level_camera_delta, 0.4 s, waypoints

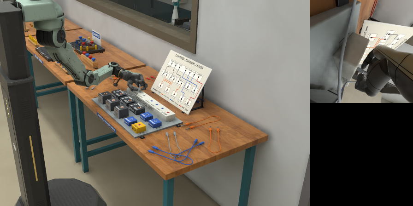R -88 1005 2234, 33 28 -90, 94 2 34, 8, tips 22 37 128, 24 76 130, 8 53 86, -13 49 77. Base. Camera 1078, 0 44 90, 100 -1 0

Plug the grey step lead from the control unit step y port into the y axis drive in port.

R499499500499500500506t501496500i500503500m500500504r500499503 B500500500
